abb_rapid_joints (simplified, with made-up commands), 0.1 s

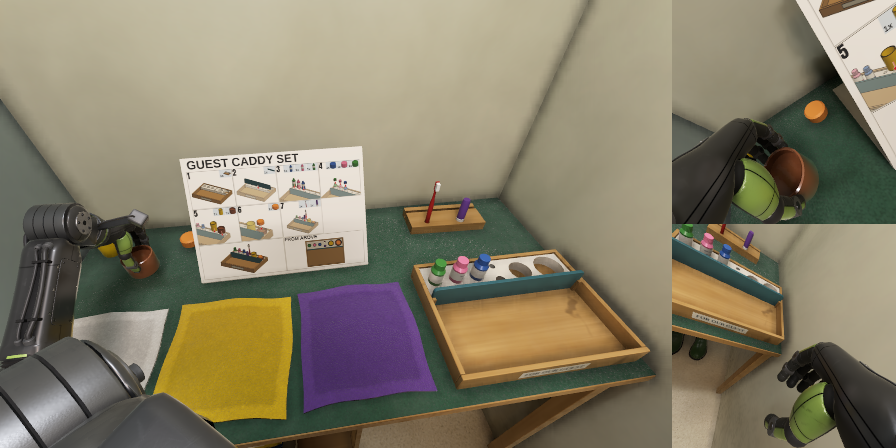R joints 2 54 24 125 64 -93 5, 385 -380 196, 0 -3 -100, 97 24 -1, 42, tips 15 18 124, 21 75 125, 4 75 125, -12 76 122, -28 78 109. L joints -17 38 59 102 36 -83 6, 264 661 97, 1 0 -100, -71 -70 -1, 59, tips 15 -13 125, 21 -86 125, 4 -89 126, -13 -82 122, -28 -84 109. Torso joints 435. Base. Head 30 42. Camera 92 43 611, 64 37 -67, 50 -87 0
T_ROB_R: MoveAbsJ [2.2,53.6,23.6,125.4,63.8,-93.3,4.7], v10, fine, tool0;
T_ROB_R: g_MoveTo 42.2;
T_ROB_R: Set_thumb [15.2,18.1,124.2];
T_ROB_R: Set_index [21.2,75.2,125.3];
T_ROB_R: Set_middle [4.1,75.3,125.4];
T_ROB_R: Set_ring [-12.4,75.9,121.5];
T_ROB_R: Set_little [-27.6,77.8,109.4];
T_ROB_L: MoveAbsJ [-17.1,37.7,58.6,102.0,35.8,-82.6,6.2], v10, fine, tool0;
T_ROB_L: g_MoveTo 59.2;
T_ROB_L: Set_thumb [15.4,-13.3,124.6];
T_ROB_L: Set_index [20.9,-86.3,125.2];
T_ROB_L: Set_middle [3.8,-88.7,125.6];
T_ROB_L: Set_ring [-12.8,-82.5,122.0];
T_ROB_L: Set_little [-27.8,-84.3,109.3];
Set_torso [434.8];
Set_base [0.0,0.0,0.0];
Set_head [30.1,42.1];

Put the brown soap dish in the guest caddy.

T_ROB_R: g_MoveTo 42.3;
T_ROB_R: Set_thumb [15.4,17.5,124.2];
T_ROB_R: Set_index [21.2,75.2,125.2];
T_ROB_R: Set_middle [4.1,75.8,125.4];
T_ROB_R: Set_ring [-12.3,75.7,121.5];
T_ROB_R: Set_little [-27.7,78.4,109.4];
T_ROB_L: MoveAbsJ [-17.1,38.0,57.4,109.4,37.1,-88.3,8.8], v300, fine, tool0;
T_ROB_L: g_MoveTo 44.7;
T_ROB_L: Set_thumb [16.4,-31.1,122.4];
T_ROB_L: Set_index [20.3,-75.2,124.9];
T_ROB_L: Set_middle [4.1,-84.4,125.3];
T_ROB_L: Set_ring [-12.5,-81.6,121.9];
Set_base [-0.1,0.0,0.0];
Set_head [30.0,42.1];
